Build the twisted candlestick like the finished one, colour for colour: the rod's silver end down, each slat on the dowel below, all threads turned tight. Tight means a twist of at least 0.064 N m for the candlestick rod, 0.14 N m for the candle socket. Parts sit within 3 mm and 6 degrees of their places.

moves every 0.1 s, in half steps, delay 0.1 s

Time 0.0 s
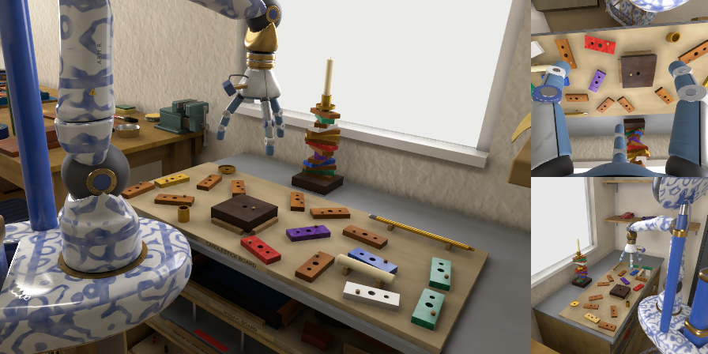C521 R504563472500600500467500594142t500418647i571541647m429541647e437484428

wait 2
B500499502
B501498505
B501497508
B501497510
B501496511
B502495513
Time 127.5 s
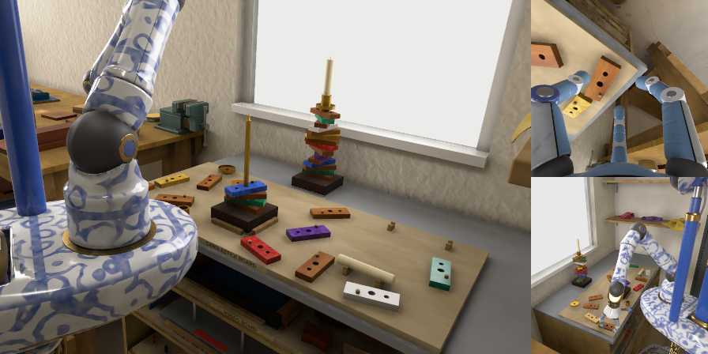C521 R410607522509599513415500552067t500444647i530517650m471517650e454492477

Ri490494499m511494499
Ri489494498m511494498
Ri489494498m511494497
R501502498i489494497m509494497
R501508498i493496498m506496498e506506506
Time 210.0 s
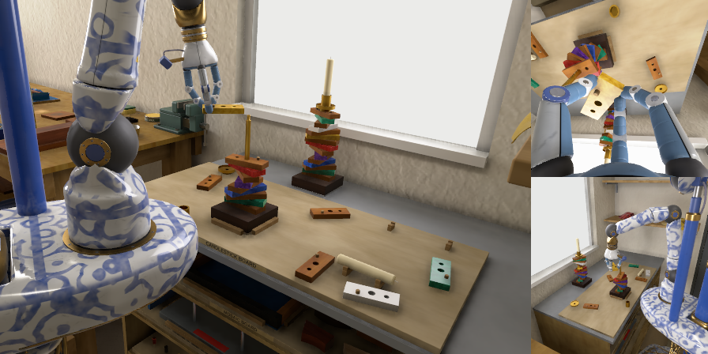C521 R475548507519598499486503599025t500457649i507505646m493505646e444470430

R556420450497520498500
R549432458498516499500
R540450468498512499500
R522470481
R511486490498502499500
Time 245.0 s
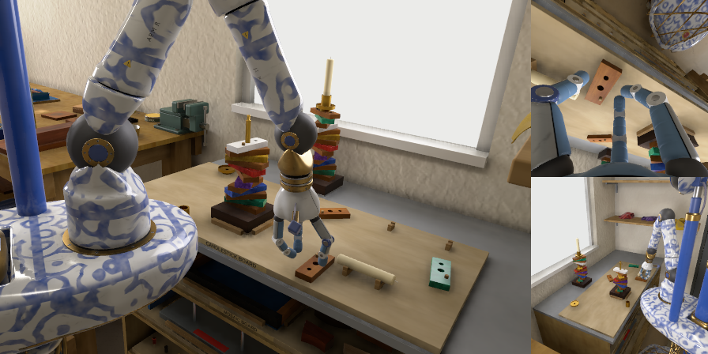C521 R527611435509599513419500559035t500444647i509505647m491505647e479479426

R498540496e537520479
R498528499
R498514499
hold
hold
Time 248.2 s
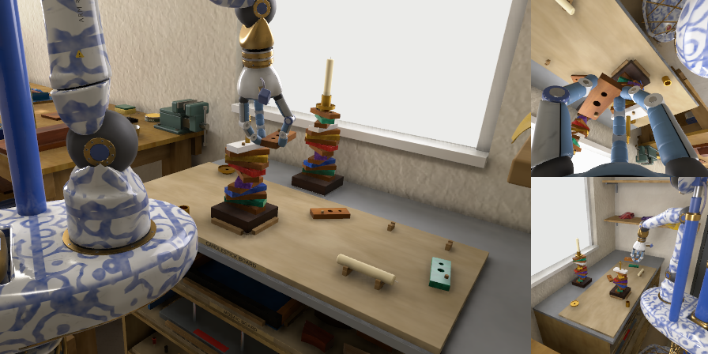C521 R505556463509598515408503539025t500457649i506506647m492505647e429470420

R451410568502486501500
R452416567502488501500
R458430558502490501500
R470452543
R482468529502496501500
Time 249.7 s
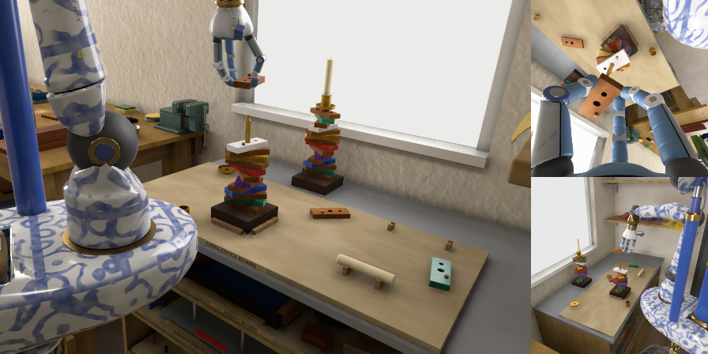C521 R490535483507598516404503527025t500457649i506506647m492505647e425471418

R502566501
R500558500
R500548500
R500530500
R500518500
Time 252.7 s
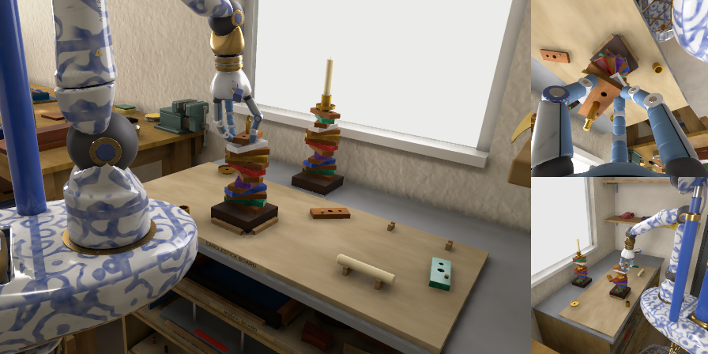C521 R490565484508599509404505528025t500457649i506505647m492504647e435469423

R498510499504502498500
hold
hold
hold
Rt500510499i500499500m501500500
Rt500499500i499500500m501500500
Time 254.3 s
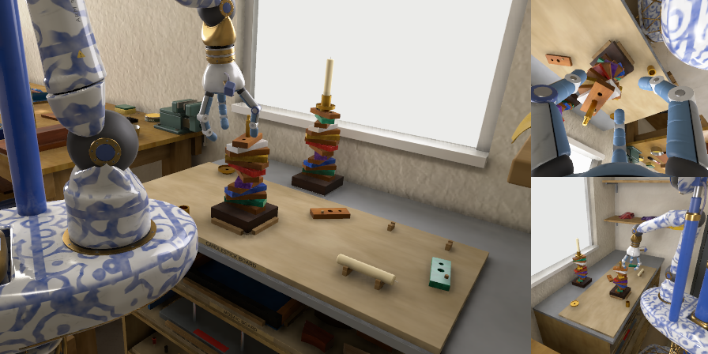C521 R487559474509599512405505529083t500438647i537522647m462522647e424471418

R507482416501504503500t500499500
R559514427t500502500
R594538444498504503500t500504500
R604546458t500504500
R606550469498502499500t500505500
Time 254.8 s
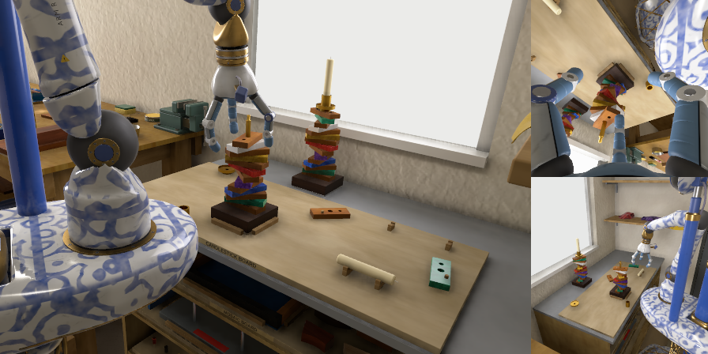C521 R499561455507599513405503532097t500437647i546527646m454527647e425471416

R609554471498504499500t500505500
R611554472t500505500
R609552471501504498500t500504500
R608552472501504498500t500504500
R608554472t500503500
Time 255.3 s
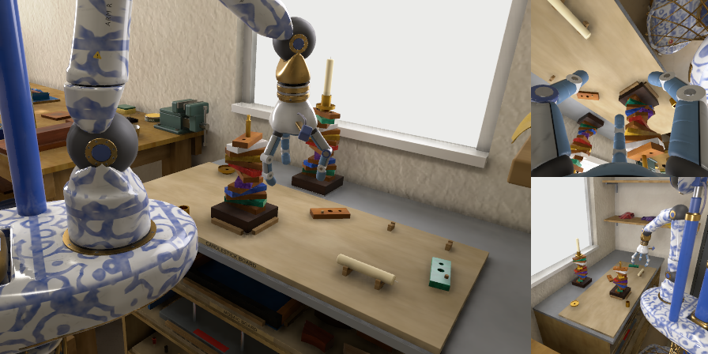C521 R525573448506599513406501534093t500443647i546527646m454527647e449470423

R610554474501504498500
R609552471
R609554471501504498500
R608554472
R607554474501504498500
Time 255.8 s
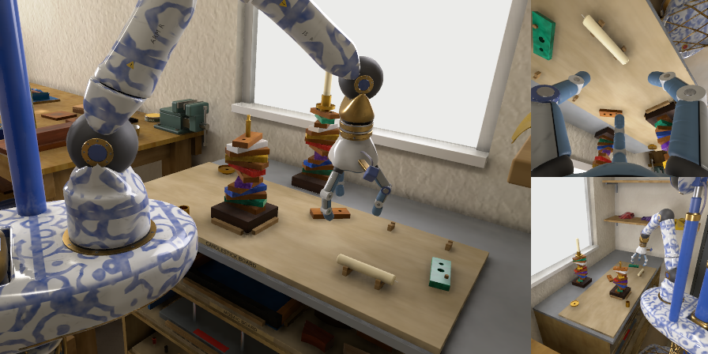C521 R554587441506599514407500537092t500446647i546527646m454527647e479479427

R607552474
R607554474
R607554474499502497500
R596548477
R583542478501502498500
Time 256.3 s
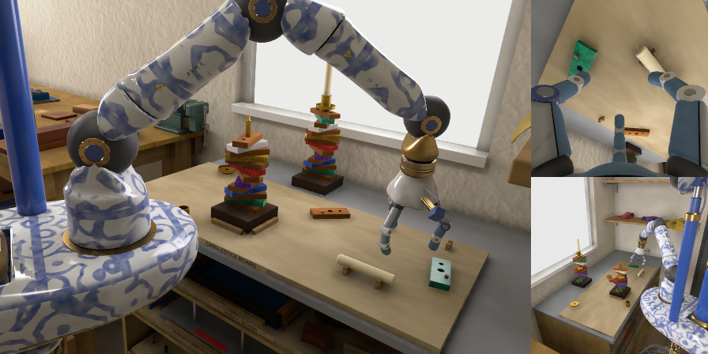C521 R584602434506599514408500539092t500446647i546527646m454527647e508503425

R557530485501502498500
R535520490
R517510496
R507504500
hold
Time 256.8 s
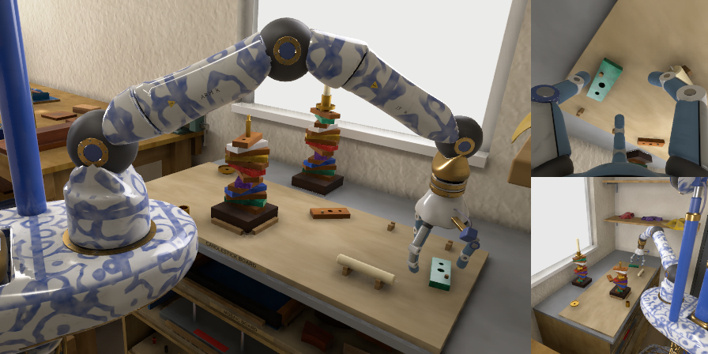C521 R593607432506599515408500540092t500446647i546527646m454527647e514513424

hold
Rt500498500i491495500m509495500
Ri490494501m510494501
Ri494497503m506497503
Ri494497503m506496503
Ri494496503m506496503
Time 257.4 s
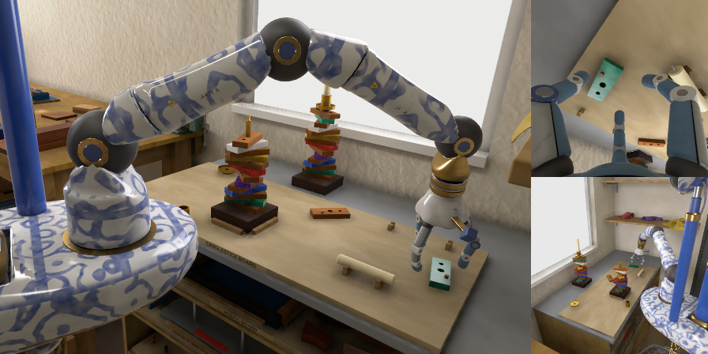C521 R593607432507599515408500540081t500444647i539522648m461522649e514513424

Ri492495502m508495501
Ri491495501m510495500
Ri490494500m511494500
Ri489494499m510494499
Ri489494498m510494499
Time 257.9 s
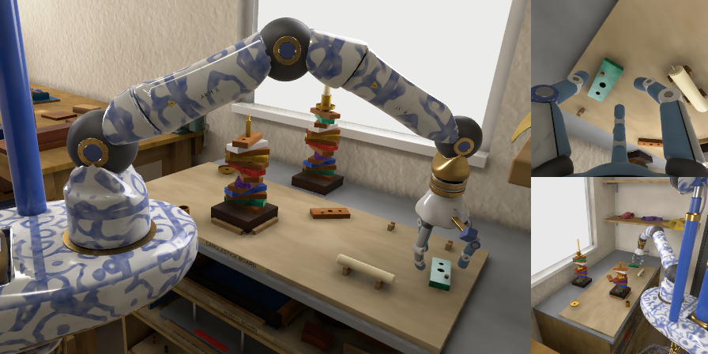C521 R593607432507599515408500540060t500444647i525514650m475514650e514513424

Ri489494498m511494498
Ri489494498m511494498
R498502499i490494497m510494497
R498510499m507496498
R498520499
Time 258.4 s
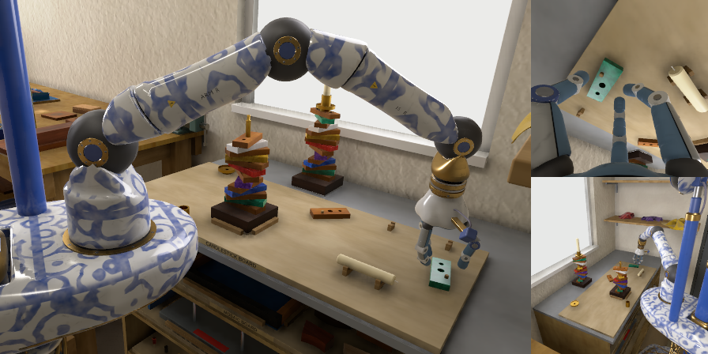C521 R593607432507599515408500540039t500444647i511507648m489507648e514513424

R498538499
R498548499497502501500
R498542499
R500530500500500500500
R500514500
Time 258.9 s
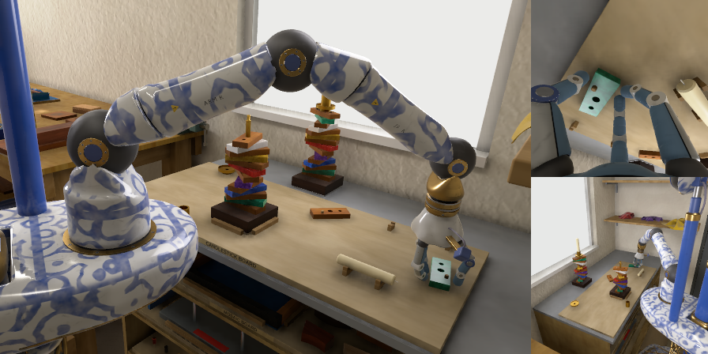C521 R593617432506599514408500540035t500444647i509505646m491505647e516517424

hold
hold
hold
Rt500513500i498499500m502499500
Rt500520500
Rt500519500
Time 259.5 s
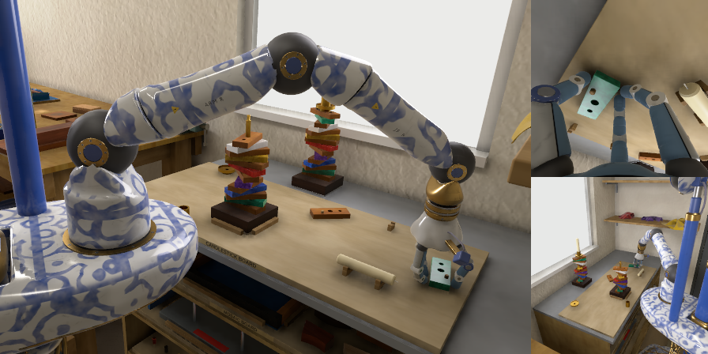C521 R593618432506599514408500540028t500454647i508505647m492505647e517518424

Rt500518499i498498500
Rt500520497i498495499m501496498
Rt500519497i497491498m502493497
Ri496486496m502489496
Ri495483494m503485494
Ri493483492m505484493
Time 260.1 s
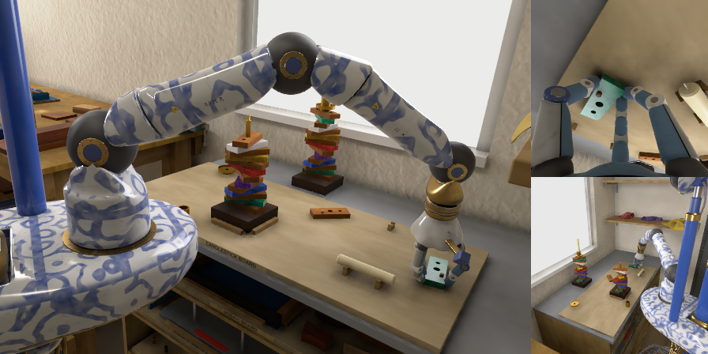C521 R593618432506599514408500540026t500460648i507509648m492508648e517518424

hold
hold
hold
R500488500
R497474501
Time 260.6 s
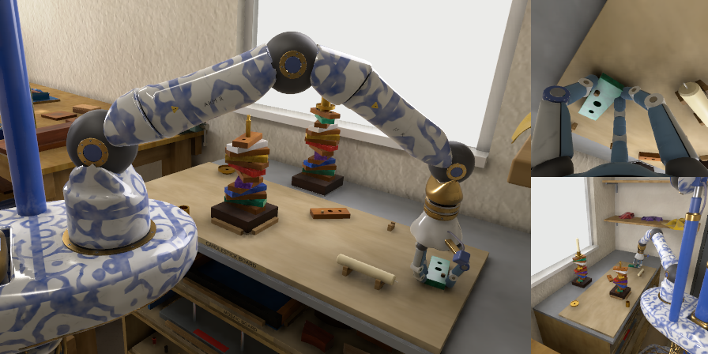C521 R593618432506599514408500540025t500457649i506506647m492505647e517517424

R483450508500498500500
R465430518500496500500
R442424531500494500500
R422426540500490500500
R413428542500488500500
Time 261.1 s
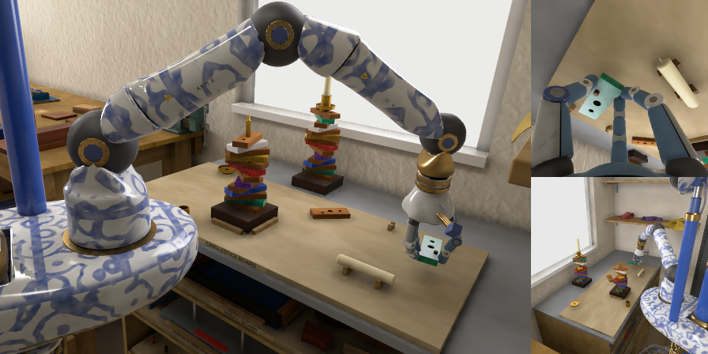C521 R585604436506599514407501538025t500457649i506506647m491505647e509505425

R411426545500486500500
R411426545502486501500
R411428545502484501500
R411428545500484500500
R413428546499484502500
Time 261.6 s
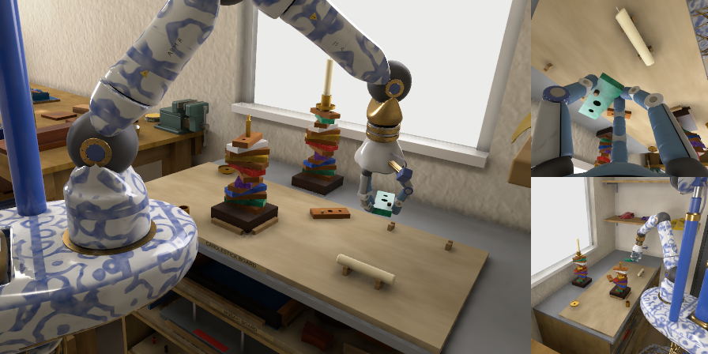C521 R562585447506599515403502526025t500457649i506506647m491505647e487484427

R411426545501482503500
R412428543502482501500
R411426545502482501500
R410426547502482501500
R413428546502484501500
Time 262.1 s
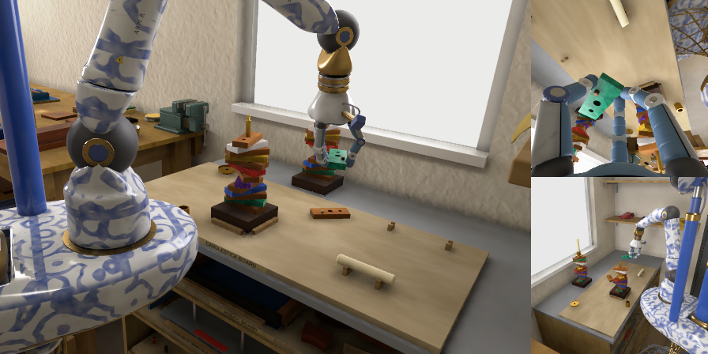C521 R539566459505599516401503511025t500457649i506506647m491505647e464473427

R414428544502484501500
R411428545501484503500
R413428546499484502500
R412426548500486500500
R413428546502488501500
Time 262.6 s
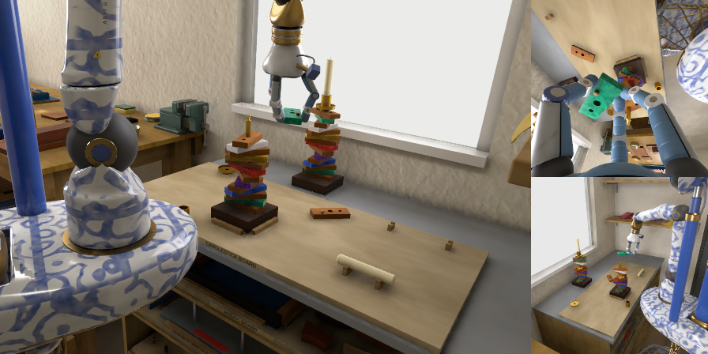C521 R515547471503599517400504496025t500457649i506506647m491505647e442469423

R419434540502488501500
R432444535502490501500
R453460524501494503500
R473474516
R487488508501498503500
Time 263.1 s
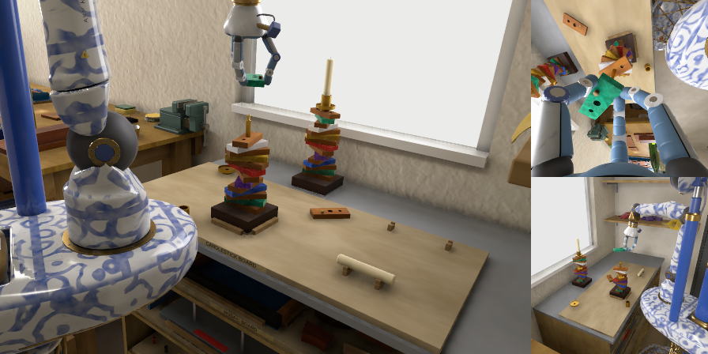C521 R496531480502598517401505487025t500457649i506506647m491505647e430470419

hold
R500498500
hold
R500500500
R500510500501500498500
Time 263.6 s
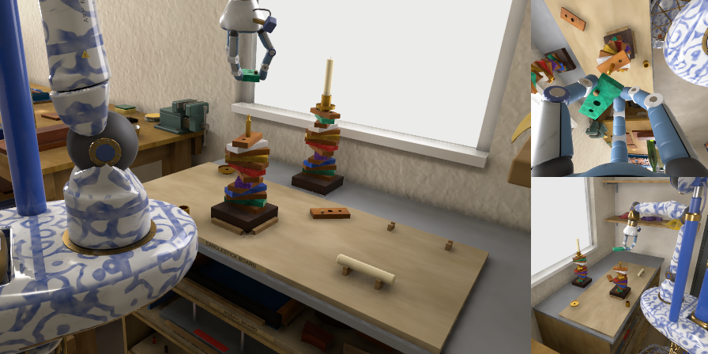C521 R494530481501598518401503486025t500457649i506506647m491505647e430470419

R500524500
R500546500502500497500
R503564499500500496500
R501568498500500496500
R500566500
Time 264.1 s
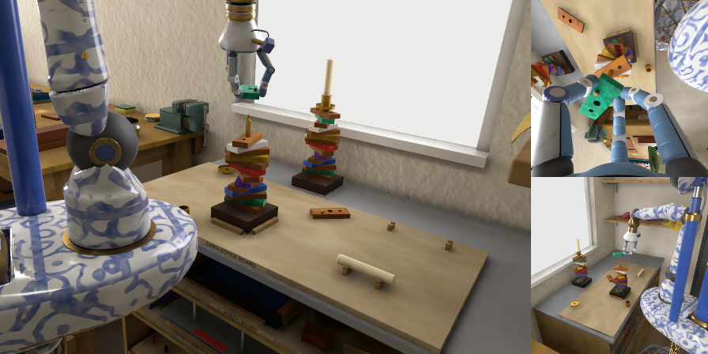C521 R494541481503598518401506486025t500457649i506506647m491505647e429470419

R500558500501500498500
R500548500
R500530500
R500516500
R500508500
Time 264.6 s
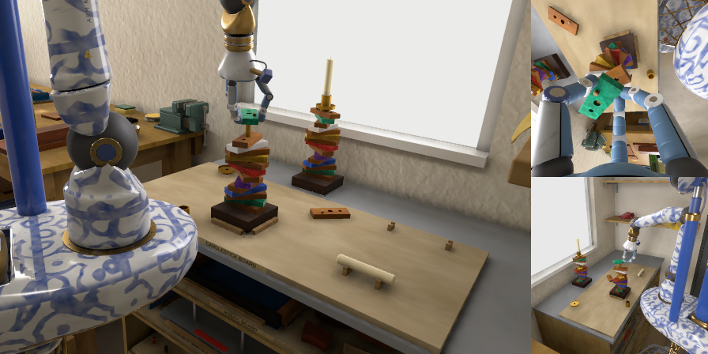C521 R494554481504598519401507486025t500457649i506506647m491505647e431470420

hold
hold
hold
R500506500497500498500
R500514500495500497500
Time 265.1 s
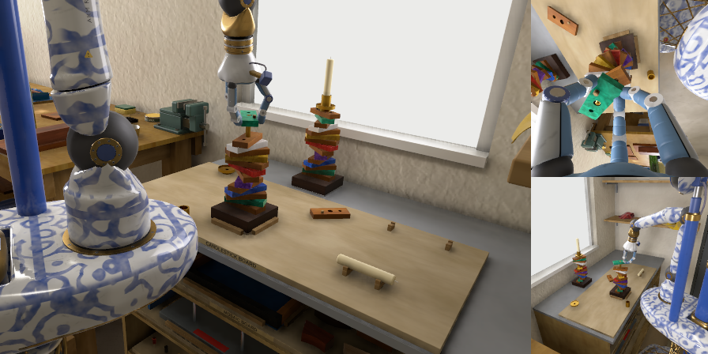C521 R494555481505598518401507486025t500457649i506506647m492505646e431470420

R499524502494500498500
R500530500493498500500
R500526500
R500516500
R498512499503502499500
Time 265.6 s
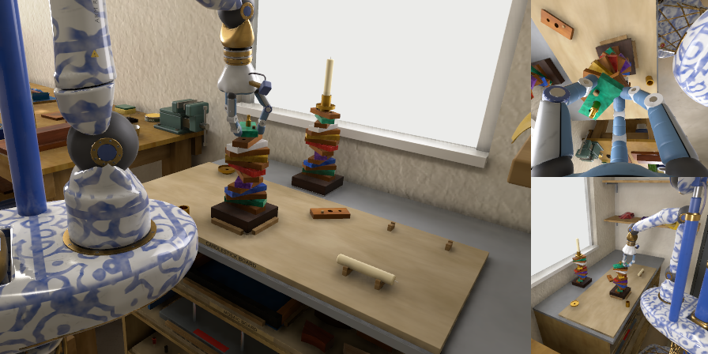C521 R494561481505599514401507485025t500457649i506506647m492505646e434470421

R500510500
R500510500503504499500
R500508500503504499500
hold
hold
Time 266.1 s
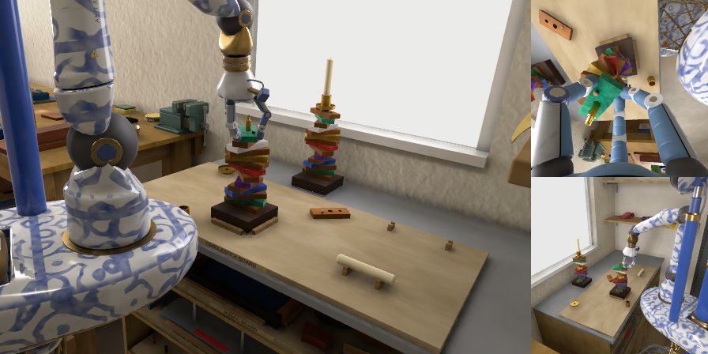C521 R494564481506599516401508487025t500457649i506506647m492505646e435470422

hold
Rt500510498i500499500m501500500
Rt500499500i499500500m500499500
Ri501500500m499500500
Rt500498500i502499499m498499499
Rt500498500i503500500m497500500
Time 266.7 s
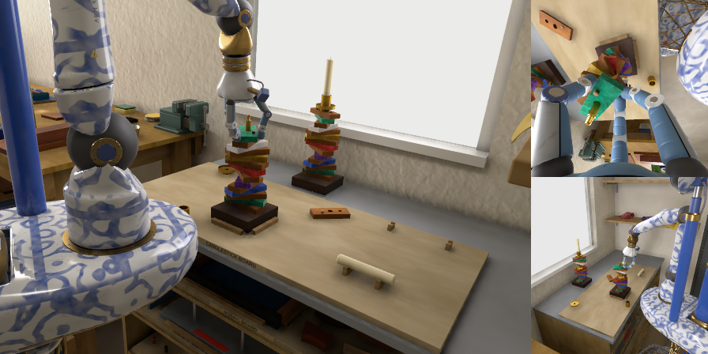C521 R494564481506599516401508487028t500455649i506507647m491506647e435470421

R498498499t500498500i503501500m497501500
R500488493t500495498i513506500m487507500
R502478482t500492498i522511500m480512500
R511470457502504501500t500489498i528514500m475515500
R518466431502508501500t500486499i526514500m476514500
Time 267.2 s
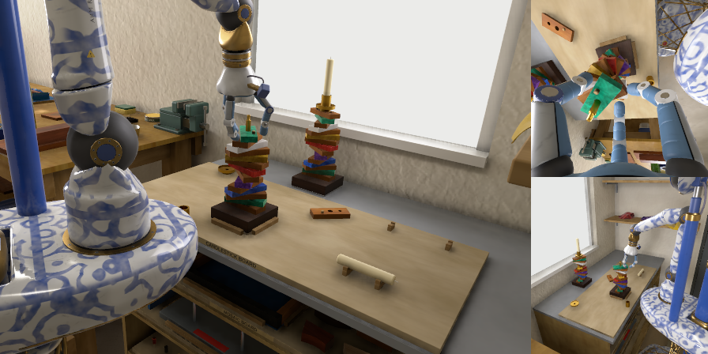C521 R495561478506599516401508488054t500447647i522514647m477513647e433470420

R533472409499516502500t500487500i520511500m481511500
R549484396499528502500t500493500
R566496398499540502500t500499500
R578506410499548502500t500503500
R591524454498554503500t500504500
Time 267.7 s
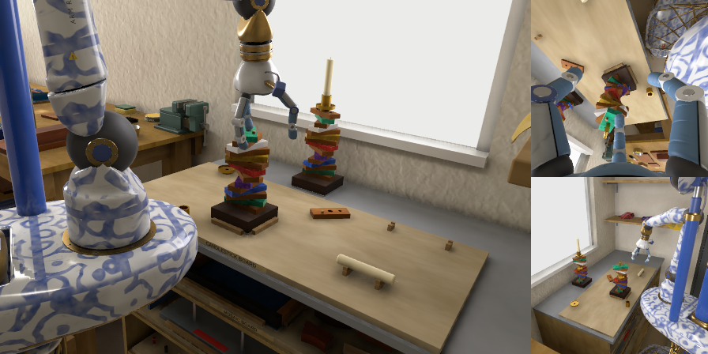C521 R507556454508598516401506512098t500435647i546527647m454526647e428470418

R605540496499558502500t500504500i501500500
R603552536499556502500t500504500
R592554560500554500500t500504500
R581556577501552498500t500505500
R573558590503552499500t500505500
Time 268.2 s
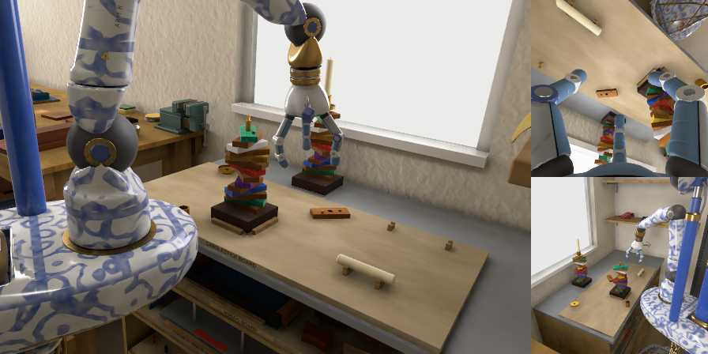C521 R532567459512599510419504559095t500441647i546527647m454527647e453470425

R560560598503554499500t500504500
R548560603503554499500
R534566603504552498500
R522574602504550498500
R512580603504544498500
